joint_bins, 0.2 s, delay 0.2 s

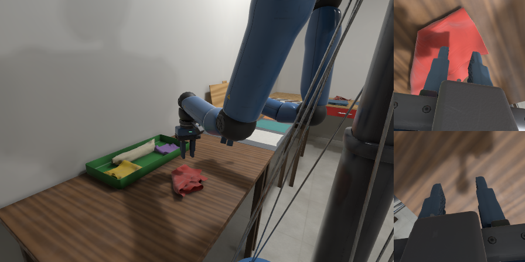R joints 14 -13 112 18 -101 -67, 356 -215 103, 3 31 -95, 84 -53 -14, 43. L joints -33 13 82 1 -96 -3, 444 -21 86, -2 0 -100, -58 -81 1, 29. Torso joints 778. Base. Camera -2 626 456, 50 -80 -32, -84 -54 4

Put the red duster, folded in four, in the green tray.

125 127 130 123 128 138 104 123 125 131 126 130 159 91 128 128 128 128
